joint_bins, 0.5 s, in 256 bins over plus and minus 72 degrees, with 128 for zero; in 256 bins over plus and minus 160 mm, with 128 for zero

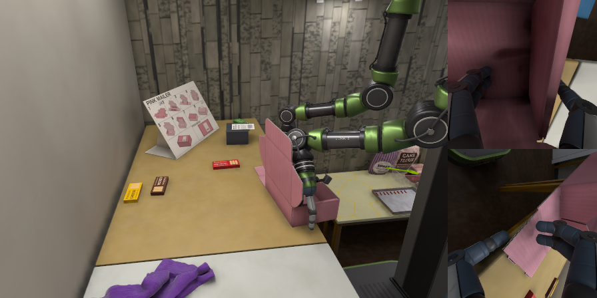R joints 34 -3 80 5 -76 -110, 413 -321 -3, 21 66 -72, 17 70 69, 39, tips 0 -29 129, 12 28 131, -12 28 131. L joints -37 17 62 -36 -105 -54, 469 19 24, 0 8 -100, 1 100 8, 100, tips 0 59 145, 12 -58 147, -12 -60 147. Torso joints 755. Base. Camera 809 766 643, -11 -90 -43, -99 14 -4

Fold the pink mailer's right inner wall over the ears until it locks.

126 126 140 127 119 129 80 128 128 128 128 128 128 128 128 128 128 128 128 128 128 128 207 128 128 128 128 127 128 128 130 127 128 128 128 128
